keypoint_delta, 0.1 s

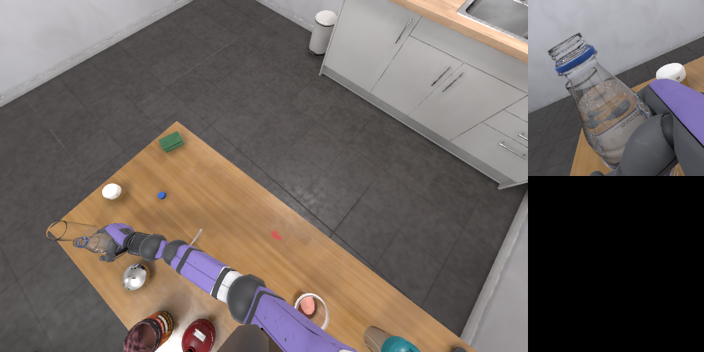R -557 685 13, -79 42 -44, -48 0 87, 59, tips 15 6 122, 21 89 123, 4 70 123, -12 76 120, -28 81 107. Base. Head -47 69. Camera 781, 0 93 36, 100 0 0

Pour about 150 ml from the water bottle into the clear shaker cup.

R500500499493500514508500488t501518499i500492501m500497500r500497499l501501500
